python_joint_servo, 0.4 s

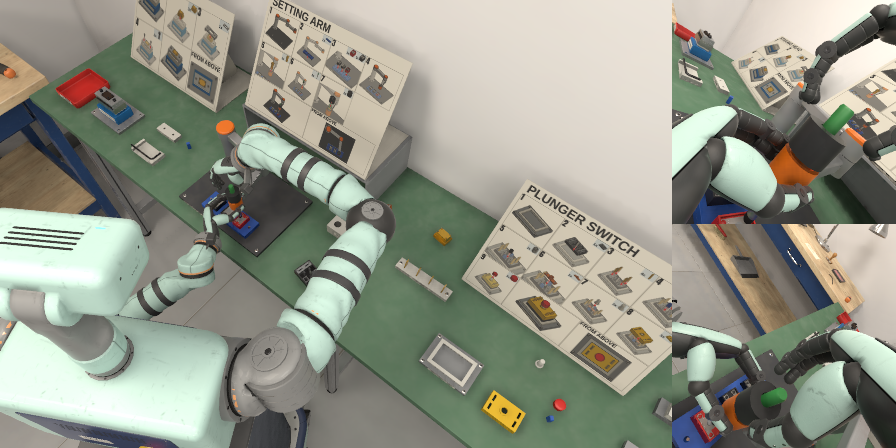R joints 84 42 -70 89 115 -63 1, 495 6 173, 0 1 -100, 22 98 1, 46, tips 13 10 104, 20 68 106, 5 69 105. L joints 16 8 -43 106 -39 -62 167, 498 6 109, 77 -63 -9, -63 -77 0, 25, tips 12 -19 105, 20 -58 105, 5 -57 105. Torso joints 322. Base. Camera -136 -354 1089, 53 9 -85, 16 -99 0
right.servo_j([1.459, 0.727, -1.226, 1.560, 2.016, -1.102, 0.014])
right.gripper.move(0.046)
right.move_thumb(0.013, 0.010, 0.104)
right.move_index(0.020, 0.068, 0.106)
right.move_middle(0.005, 0.069, 0.105)
left.servo_j([0.272, 0.134, -0.750, 1.842, -0.675, -1.083, 2.916])
left.gripper.move(0.025)
left.move_thumb(0.012, -0.019, 0.105)
left.move_index(0.020, -0.058, 0.105)
left.move_middle(0.005, -0.057, 0.105)
torso.move(0.322)
base.move(0.000, 0.000, 0.000)

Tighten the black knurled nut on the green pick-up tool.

right.servo_j([1.421, 0.709, -1.239, 1.552, 1.973, -1.074, -0.001])
right.gripper.move(0.047)
left.servo_j([0.271, 0.139, -0.753, 1.847, -0.674, -1.080, 2.913])
left.gripper.move(0.010)
left.move_thumb(0.014, -0.051, 0.092)
left.move_index(0.018, -0.040, 0.100)
left.move_middle(0.004, -0.040, 0.097)
